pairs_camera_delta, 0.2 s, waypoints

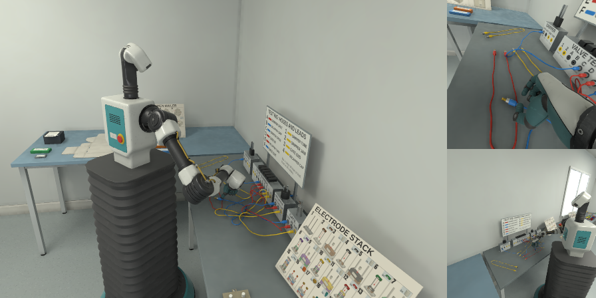R -2 256 1573, -43 78 45, 31 -35 89, 9, tips 18 29 106, 18 64 107, 7 43 74, -10 40 65, -21 39 59. Base. Camera 846, 4 -93 -37

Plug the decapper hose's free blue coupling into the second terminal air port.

position x=-14 y=+13 z=+5 rotation rx=-0.4 ry=-0.2 rz=+0.4 grip=-8 thumb thumb_x=+0 thumb_y=+9 thumb_z=-3 index index_x=+1 index_y=-8 index_z=-3 middle middle_x=+0 middle_y=+0 middle_z=-2 ring ring_x=+0 ring_y=+0 ring_z=-2 little little_x=+0 little_y=+0 little_z=-2 | base forward=+0 left=+0 turn_left=+0.0
